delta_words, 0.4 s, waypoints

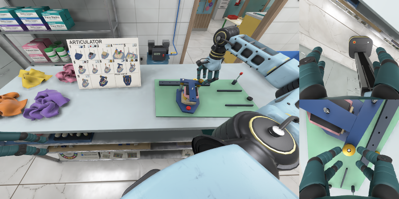R 308 381 470, 0 100 0, -26 0 97, 32, tips 18 -24 131, 19 25 131, -19 23 131, -19 -23 131. L -344 298 53, 0 100 0, 84 0 55, 112, tips 19 66 131, 19 -66 131, -19 -66 131, -19 66 131. Base. Head -33 50. Camera 511, 0 76 65, 100 0 0

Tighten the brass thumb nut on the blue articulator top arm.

R down 1 tipaway 0 close 10t500505500i500495500m500496500r500504500 L right 0 tipaway 0
